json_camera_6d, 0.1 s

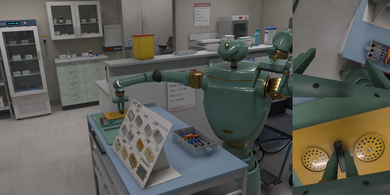R -185 101 1891, 5 95 30, 92 -16 36, 16. L 494 -41 1050, -35 94 6, -50 -24 83, 110. Base. Camera 679, -5 -96 -29
{"right": {"position": [-0.185, 0.101, 1.891], "rotation": [-0.386, -0.258, 0.886, 0.921, -0.157, 0.356], "gripper": 0.016}, "left": {"position": [0.494, -0.041, 1.050], "rotation": [-0.795, -0.259, -0.549, -0.499, -0.235, 0.834], "gripper": 0.110}, "base": [0.000, 0.000, 0.000]}

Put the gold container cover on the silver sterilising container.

{"right": {"position": [-0.183, 0.063, 1.873], "rotation": [-0.402, -0.255, 0.879, 0.914, -0.162, 0.371], "gripper": 0.000}, "left": {"position": [0.495, -0.041, 1.049], "rotation": [-0.795, -0.260, -0.549, -0.499, -0.236, 0.834], "gripper": 0.110}, "base": [0.000, 0.000, 0.000]}
